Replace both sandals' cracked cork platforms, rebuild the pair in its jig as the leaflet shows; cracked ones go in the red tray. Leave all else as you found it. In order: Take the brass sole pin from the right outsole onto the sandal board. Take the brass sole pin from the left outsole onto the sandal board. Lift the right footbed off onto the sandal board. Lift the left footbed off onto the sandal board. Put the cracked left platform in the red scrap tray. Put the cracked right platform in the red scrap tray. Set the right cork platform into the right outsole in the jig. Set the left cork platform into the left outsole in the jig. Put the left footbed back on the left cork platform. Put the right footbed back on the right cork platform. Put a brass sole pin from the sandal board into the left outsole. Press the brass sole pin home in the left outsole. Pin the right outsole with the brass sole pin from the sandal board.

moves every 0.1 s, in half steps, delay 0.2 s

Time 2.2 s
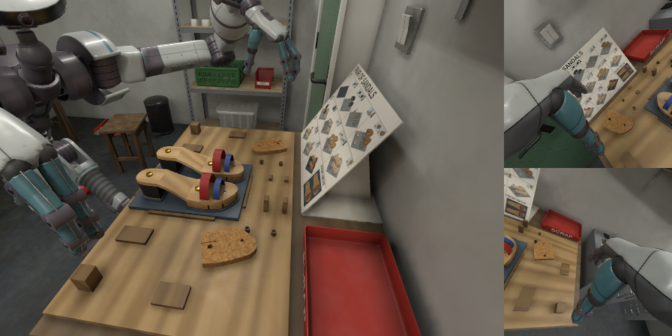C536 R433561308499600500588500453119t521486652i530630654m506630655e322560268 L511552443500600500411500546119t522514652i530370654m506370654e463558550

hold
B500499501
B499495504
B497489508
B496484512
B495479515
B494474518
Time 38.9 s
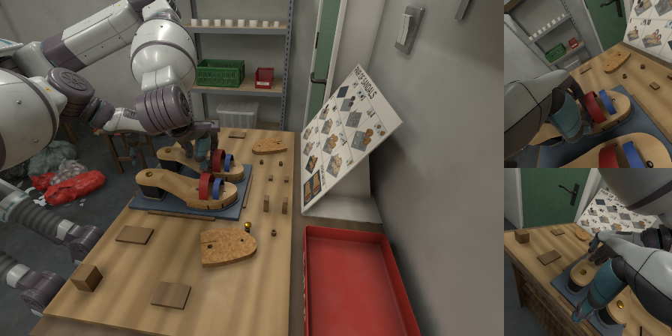C536 R437595395511598518597486520119t521486652i530630653m506630654e390532266 L469602397508600505487506401000t524458634i527429636m509446585e428513468

R502538500 Lm500500497
R500542500
R498544500m500496501e508520500 L500500500m500499498
R498544500i500494502m500493502e506516501 L502498500
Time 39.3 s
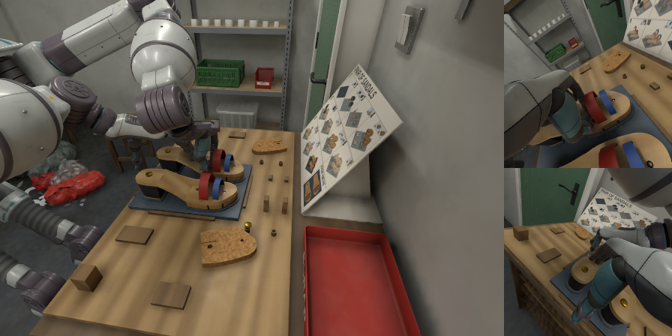C536 R438599395513597518597483520119t521486652i530633652m506635653e390535266 L469602397508600505487506401000t524458634i527429636m509446581e428513468

R498538500i499491503m499490503e507508505 L502496500m500498499
Ri499489504m499488504 L502492500
Ri499487504m499486504 L502490500
Ri499486505m499485504 L502486500
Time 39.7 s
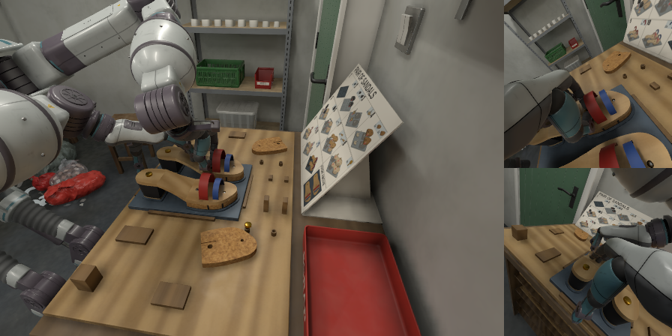C536 R438601395518597519596479519119t521486652i530637651m506638652e391538265 L469602397508600505487506401001t524458634i527429637m509444579e428513468

Ri499485505m499484504 L502484500
Ri499485505m499483505 L502482500
Ri499484505m499483505 L502482500
Ri499483504m500482504 L502486500
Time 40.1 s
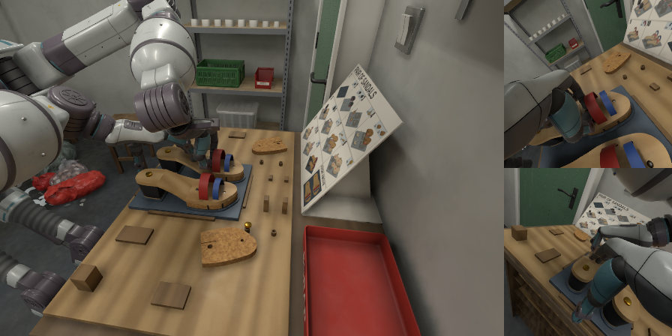C536 R438601395519596519596478519119t521486652i530635652m506636653e391538265 L469601397508600505487506401001t524458635i527430637m509444579e428513468

R496528499i500483504m500481503 L502488502
R496520499i500482504m500481503 L502490502
R494504499i499481505m499481503
R490486500i499481505
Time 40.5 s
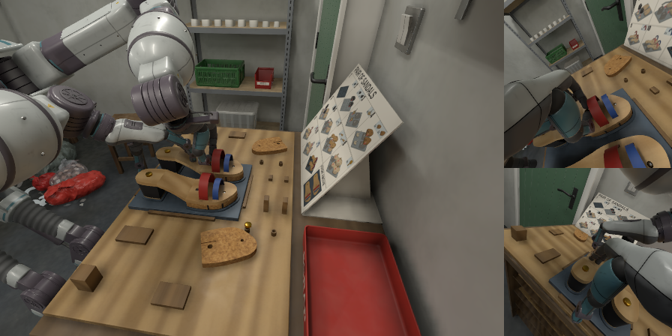C536 R439600395518596519596478519119t521486652i530632652m506633654e391538265 L469597397508600505487506401001t524458635i527430637m509444579e427511468

R490470500m499483503e492462501
R490464502498498511500e493462503
R494476501m500494500
Ri500498500m501504499
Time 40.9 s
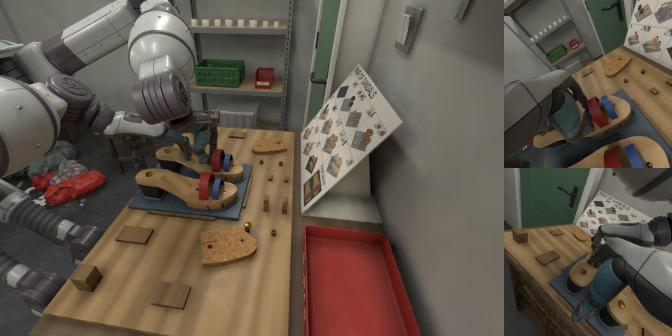C536 R438596395514597518597483520112t521486652i529617656m505619657e390534266 L469597397508600505487506401001t524458635i527430637m509444579e427511469

Ri500512498m501512498
Ri500516497m501513498
Ri500513497 Lt505470480
Rm500504499 L498492500500502500500t504473482i505524482m500500499
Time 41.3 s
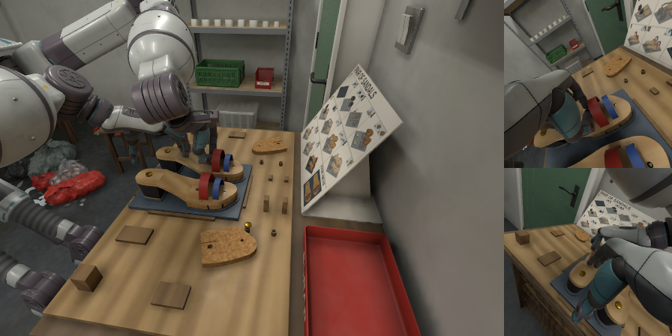C536 R437594395511598518597485520116t521486652i529621656m506624656e389531266 L469597397508600505487506401001t524458635i527430637m509444579e427511468

L496478501500506500500t504476485i505521485
L494464501500512500500t503480488i504518488
L499450504500522500500t502484491i503514491
L505446507500532502500t502486491i503513492e475468531
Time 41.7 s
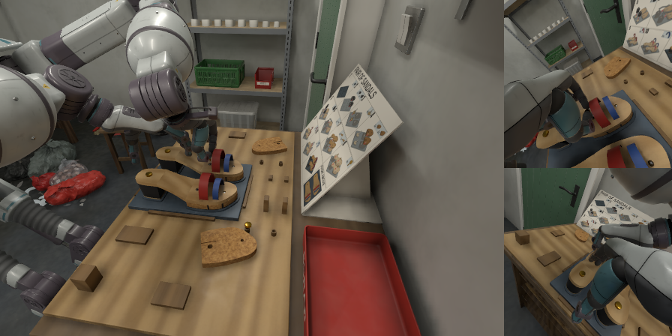C536 R437593395511598518597485520119t521486652i529629654m506630654e389531266 L469594397508600505484506401001t524459635i527430637m509444578e427510469

L520448510498544502500t501487493i502512493e474472544
R503496495498502500500 L533460514499552504500t501488494i500511494e476484553
R513482481496508503500 L546476518498556502500i501510494e479498561
R522470463493514505500 L553494521498558502500t502488494e482512565
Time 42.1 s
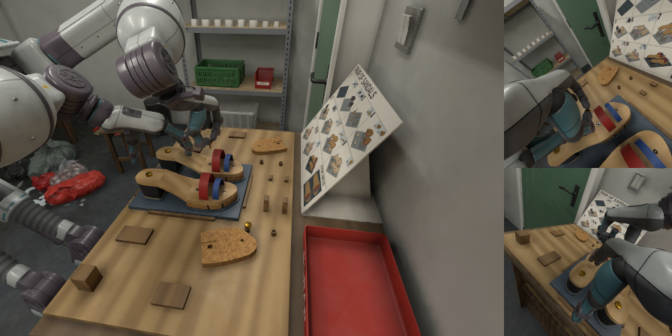C536 R437593395511598518597485520119t521486652i529629654m506630654e389531266 L471584398508600502461505408001t524459634i528430637m509444578e422504475

R532460443491520506500 L559510521498560502500t502489494e491538571
R540460429489524508500 L561520521500560502500i501509494e501570579
R546466420489526508500 L561530521500560502500e505592580
R550476417490526510500 L561536521498558500500
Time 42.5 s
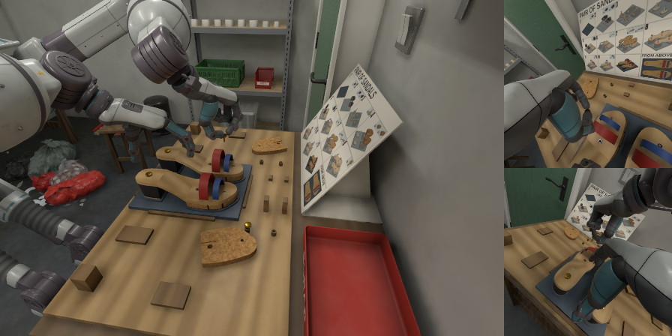C536 R442587386509599512599489510119t521486652i529629654m506630654e386526264 L482583402505600500427504431001t524459634i528430637m509444578e419506487

R548486418490526510500 L559540521498558500500i502509495
R543494425490522510500e486488490 L557540520498558500500t501490495
R535504436491520508500e491490496 L554542518500560500500
R526508454493514505500 L552546519500558500500
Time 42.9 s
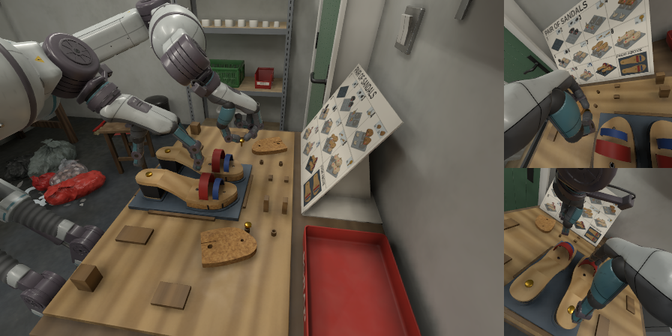C536 R451583370503600505600497493119t521486652i529629654m506630654e381522261 L494589406503600499406502466002t525459634i527430636m509444578e419521501

R514506477 L548548517500556502500
R505502493498502500500 L541546515498550502500e491538530
L533540512498544500500e494530522
L522530508498532498500e495524517
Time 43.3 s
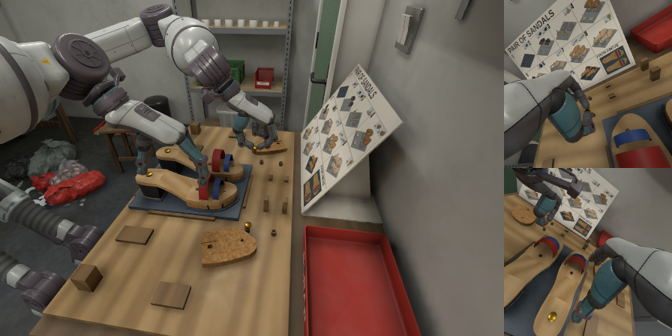C536 R455584362500600501599500485119t521486652i529629654m506630654e380522260 L503598409501600501400501505002t525459634i527430636m509444578e417530509

L511518504498518498500e498512509
Le499506504
hold
hold
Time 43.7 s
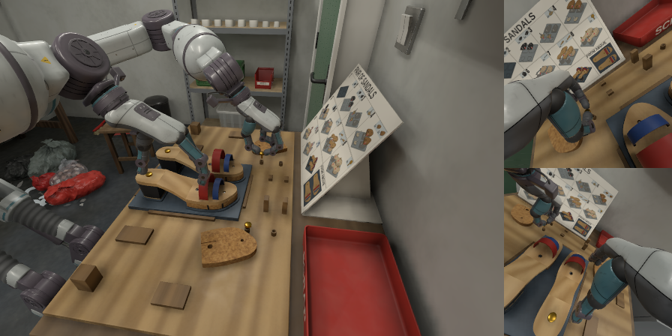C536 R455584362500600501599500485119t521486652i529629654m506630654e380521260 L507603411501600500403501524002t525459634i527430636m509444578e416534512

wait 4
L500502500
L500504500
L500506500
L500506502502498502500
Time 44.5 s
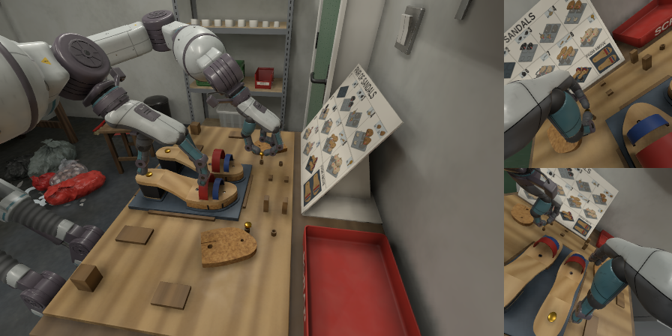C536 R455584362500600501599500485119t521486652i529629654m506630654e380521260 L507603410501600499403501524002t525459634i527430636m509444578e416534513

L500506502
L500506500
L500508500
L500510500
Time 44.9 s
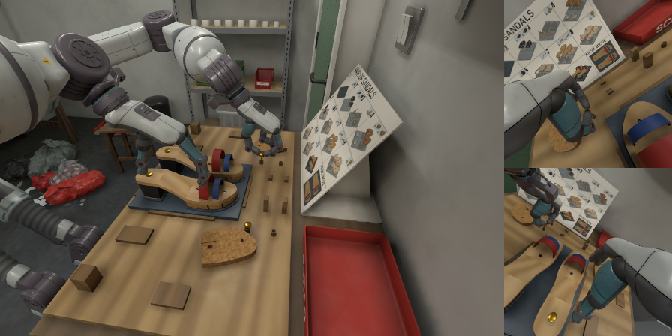C536 R455584362500600501599500485119t521486652i529629654m506630654e380521260 L507604411500600500403500523002t525459634i527430636m509444578e416534512

L500512500
L500512500
L500508500
hold
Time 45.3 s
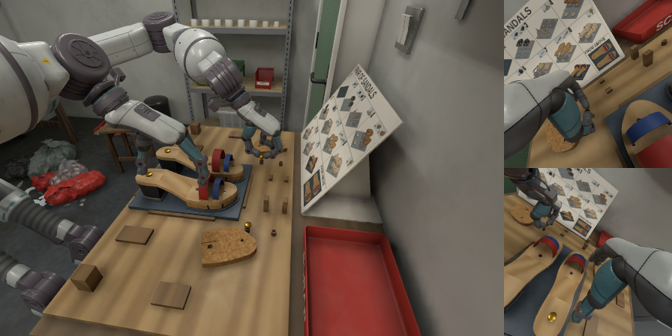C536 R455584362500600501599500485119t521486652i529629654m506630654e380521260 L507606411500600500403500523002t525459634i527430636m509444578e416535512

hold
hold
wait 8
R498494500500488500500t500505502i500497501m500499500 Lt500491496i501508496
R496490503502472500500t500510502i500494501m500495500 Lt500496498i500504498
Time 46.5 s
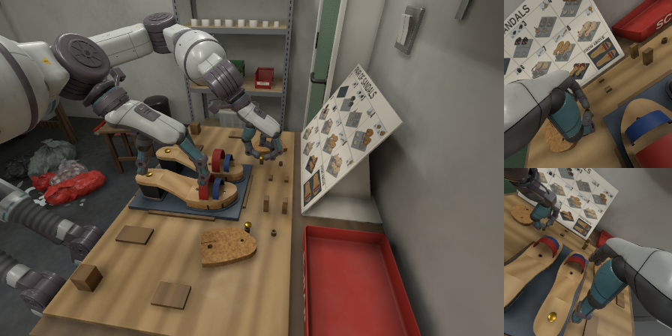C536 R455584362500600501599500485119t521486652i529629654m506630654e380521260 L507607411500600500403500523002t525459634i527430636m509444578e416536512

R493486505506460499500t500512501i500491501m500492500 L500498498t500501500i501500500
R491488508508452499500t500512500i500491500m500490500 L498496498500502500500i500499500
R488490510508446499500t500510499i500491499m500490500e468530461 L494488501500506500500t500501500
R486494513508442500500t500504500i500491500m500490500e474530468 L487482507500512500500t500502500i499497500m500501502
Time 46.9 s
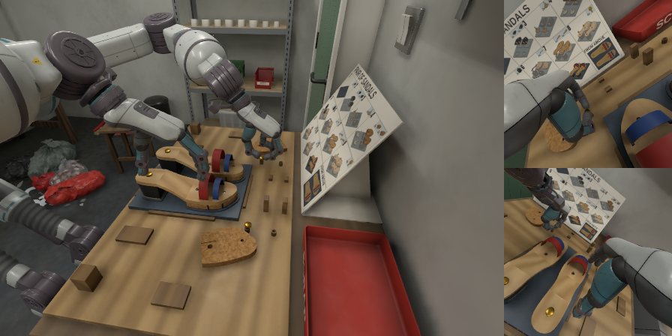C536 R455582362500600502600500501108t522496654i529622655m506625654e377523256 L507607411500600500403500523002t524459634i527430636m509444578e416536512

R483498517508440500500t500503500i501496500m500495500e478532472 L472472511498524500500t500504499i499493499m500501507
R483502517509440502500i501497500m500495500e488538478 L459466518498534500500t500504499i499493499
R483508517507440503500t500506500m499500500e497540486 L445464523498546500500t500502500m500500507e455500555
R485510517507442503500t500501500i500499500m500499500e505542493 L438464526500556500500t500499500m500500507e454504556
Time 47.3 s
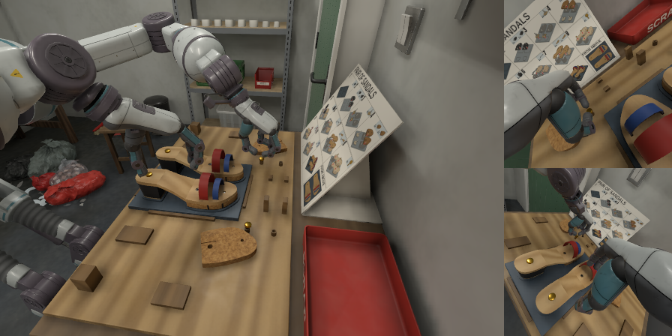C536 R452581365499600506592498539088t522504653i530612655m506613654e372529250 L505604411501600500405501531005t524461634i527426636m509445581e414535515

R487512517507442505500m500498500e514544499 L432464527500560500500t500499500m500500507e453510554
R487512517507440505500e522548506 L430464527498562502500e455518551
R488516514505440507500e531550514 L430462527498562502500m500500502e460518544
R490518512505440507500e537550522 L430462527498562502500e464516537
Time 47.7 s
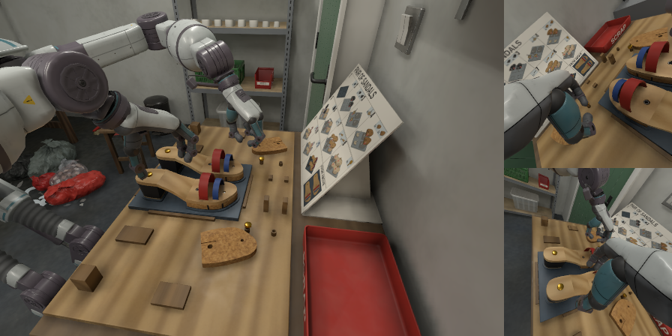C536 R448583368495599509569497572084t522507653i530610655m506612654e373537248 L493596416502600500422501563009t524462633i526421635m509445591e405536526

R492520512503442507500e540544527 L431464525500560502500
R494518511503446506500 L435468524500556502500
R497518507501454506500 L445472521499548504500
R499516504501464506500 L457478518499538504500
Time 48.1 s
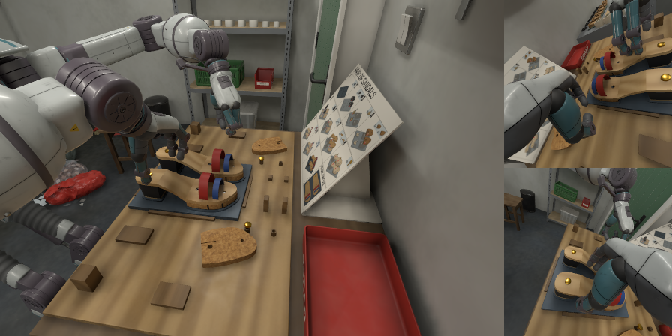C536 R446586371488599508535497594083t522506653i530610655m506610654e379546252 L479589422502600500454501589009t524462633i526421635m509445592e397539535

R501510504501478504500 L476486511501524504500
hold
L498500498500502502500
hold
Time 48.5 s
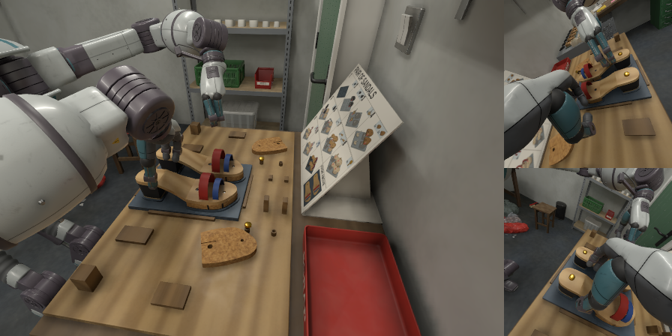C536 R445589372483598506510496599083t522506653i530610655m506610654e385553257 L470584425501600499480501598009t524462633i526421635m509445592e394541537

hold
R496512501498502502500t500504500i500496500m500497500 L500502500
R494526501499502504500t500505500i500495500m500495500
R494534501t500505500i500495500m500495500e497512496
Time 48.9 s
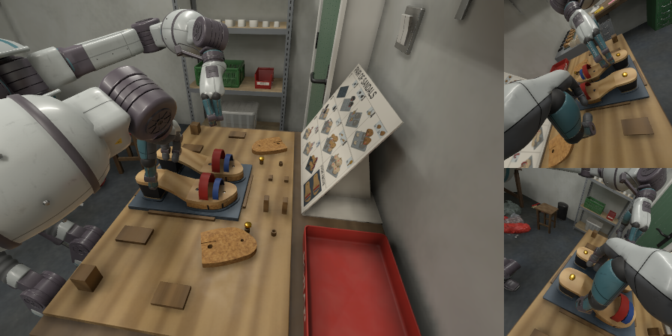C536 R445589372483598505509496599083t522506653i530610655m506610654e386553257 L469584425501600499481501598009t524462633i526421635m509445592e395542537

R496530501t500505500i500495500m500495500e497508496
R496518501t500504500i500495500m500495500
R498508502t500504500i500495500m500495500
Rt500504500i500495500m500495500
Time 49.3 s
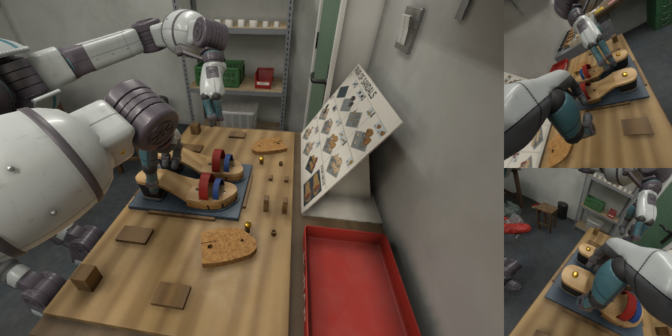C536 R444594372481598505510497599072t522512653i530604655m506604654e385554257 L470584425500600499481501598009t524462633i526421635m509445592e395542537

R500502500t500504500i500495500m500495500
Rt500504500i500495500m500495500
Rt500504500i500495500m500495500
Rt500504500i500495500m500495500
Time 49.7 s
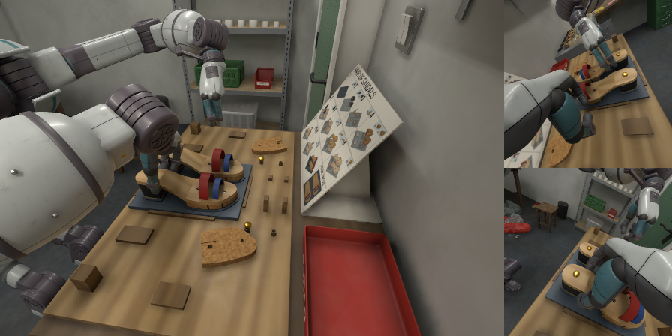C536 R444595372481598505510497599061t522517653i530598655m506598654e385555257 L469584425500600499481501598009t524462633i526421635m509445592e395542537

Rt500507499i500495499m500498499
Rt502526495i500484497m500492498
Rt504544488i499473493m500487496
Rt504548484i499469491m500484495
Rt504549484i499466490m500482495
Rm501481495
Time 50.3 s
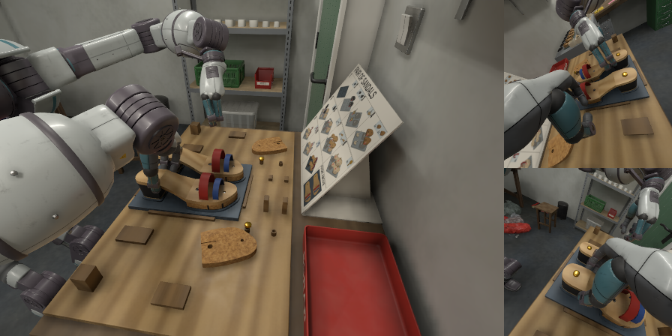C536 R444596372481598505510497599052t522521653i530594654m506594654e385555257 L469584425500600499481501598009t524462633i526421635m509445592e395542537

hold
Rm501482495
R500496500
R500492500
R500484500
R500480500
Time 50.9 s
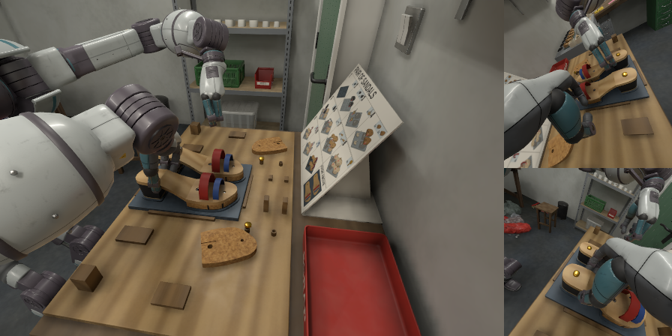C536 R444595372481598505510497599051t521521653i529593654m506593654e385555257 L469584425500600499481501598009t524462633i526421635m509445592e395542537

R498476500
R498476500
R498480500
R500490500
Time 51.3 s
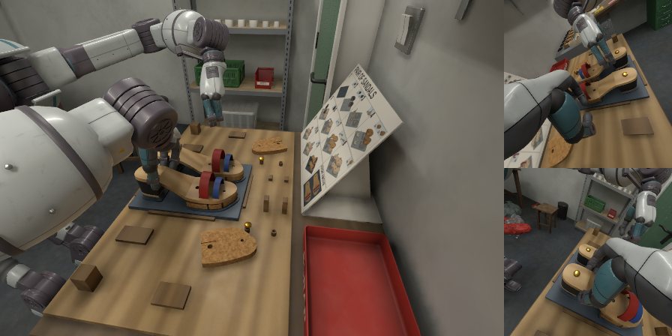C536 R444592372481598505510497599051t521521653i529593654m506593654e385554257 L470584425500600499481501598009t524462633i526421635m509445592e395542537

R500496500
hold
hold
R500498500
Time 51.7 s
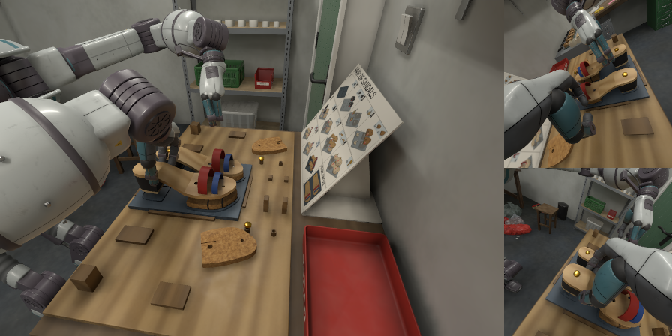C536 R444590372481598505510497599051t521521653i529593654m506593654e385553257 L470584425500600499481501598009t524462633i526421635m509445592e395542537

hold
Lt500501501i500498502m500500501
Lt500509510i499488512m499500513
Lt501523519i500470519m498483542
Lt499540517i502458514m497455555
Lt500540508i505466505m498429543
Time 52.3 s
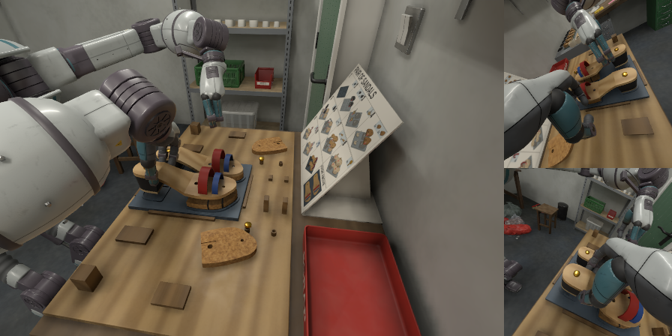C536 R444590372481598505510497599051t521521653i529593654m506593654e386553257 L470584425500600499481501598019t524468640i525412645m508446602e395542537

Lt497526500i504485499m499450518
Lt497512498i502494499m500472502
Lt498504499m500488499
hold
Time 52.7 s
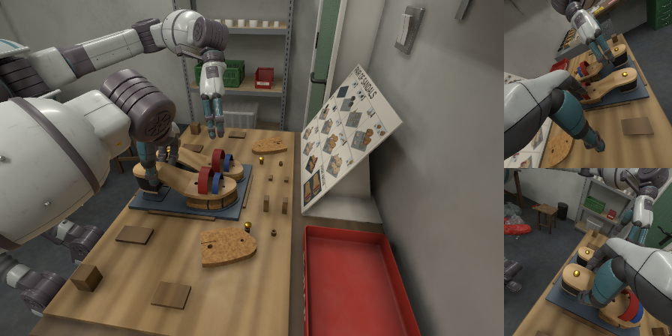C536 R444590372481598505510497599051t521521653i529593654m506593654e386553257 L470584425500600499481501598114t523511653i529375655m505380655e395542537

R499496494500504500500 L497500496500502502500t500498501i500501500m500504500
R496488476498514500500e478486480 L487500484499508504500t500495501i500505500m500511500
R491482455498526502500e453478458 L474498468499514506500t500492501i500507500m500513500
R487482429500538502500e427484436 L462496452498520509500t500489501i501505499m500511500
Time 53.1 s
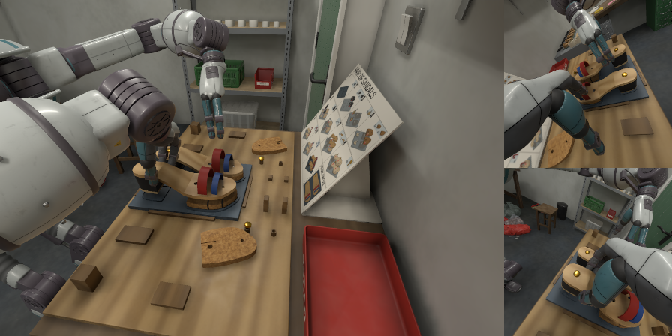C536 R444590372481598505512497599051t521521653i529593654m506593654e385553257 L469584425500600499482501598117t522513652i529376655m505375654e395542537

R481488412503544504500e406490424 L454496441498524511500t500488500i501504498m500505500
R479500402503550504500e394494422 L451500434498526513500t500493499i500505499m500505500
R481510402503552506500e391496429 L451502432499528514500t500496499i500503500
R481524412503546504500 L451510436499528514500i500505500
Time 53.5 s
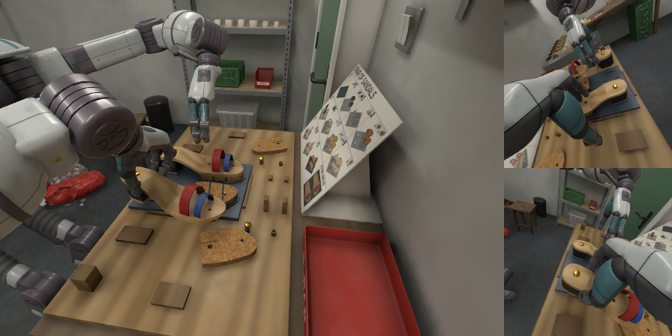C536 R441587357480597511538497593051t521521653i529593654m506593654e372550246 L461584415493600498496502600093t522499654i530384655m506387654e399541533

R486526427503540504500 L457516445499526514500t500499500i500501500
R490530449500528502500 L467520455498522513500t500495500i500502500m500502500e534504463
R494526469500520502500 L476520468500516510500t500499500m500501500
R497522486 L486512482501510506500t500499500
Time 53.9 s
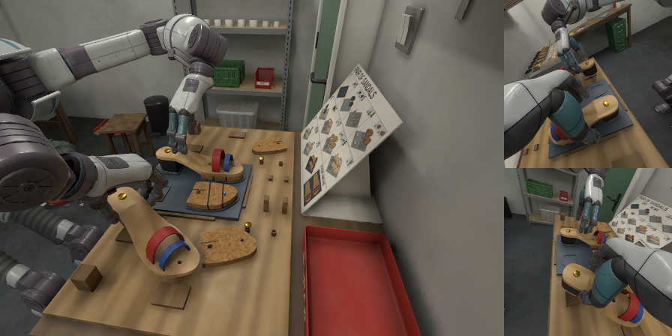C536 R437592341482597519565497576051t521521653i529593654m506593654e352551233 L451586403484599500514503599087t522496653i530389655m506390654e408541524

R499514496 L495504493500504502500t500494500i500504500m500502500
Lt500499500i500501500m500499500
R500500502498500498500
R500498500
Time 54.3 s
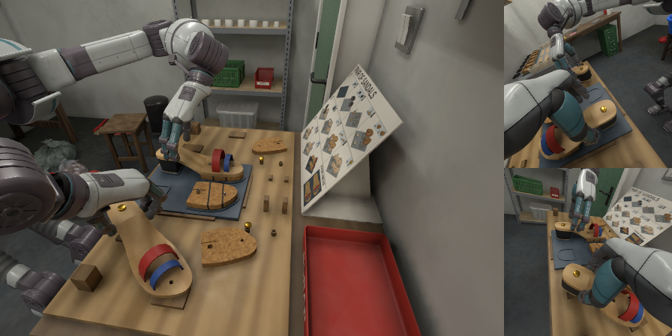C536 R437596338482596520569498572051t521521653i529593654m506593654e347553231 L449588399481598501520503598080t522492653i530391655m506392654e412541520

hold
hold
hold
Rt504547485i501469491m500483495 L500502502i500499500
R500500500500500502500t502524495i501485497m500492498 L498512500t500497500i500503500m500504500
